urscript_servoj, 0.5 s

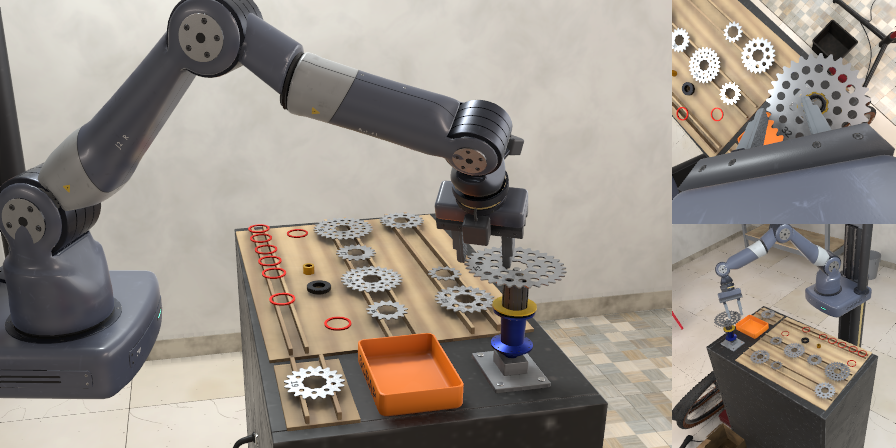R joints 13 52 52 31 75 87, 666 -23 176, 14 48 -87, 95 -30 -1, 51. Torso joints 583. Base. Camera 508 -1065 624, -4 93 -36, 100 4 -1
servoj([0.2228, 0.9121, 0.9139, 0.5386, 1.3156, 1.5178])
rq_move(137)
set_torso([0.583])
set_base([0.000, 0.000, 0.0000])

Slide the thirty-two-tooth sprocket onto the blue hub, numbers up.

servoj([0.2216, 0.9112, 0.9198, 0.5396, 1.3099, 1.5150])
rq_move(160)
set_base([0.000, 0.000, 0.0002])
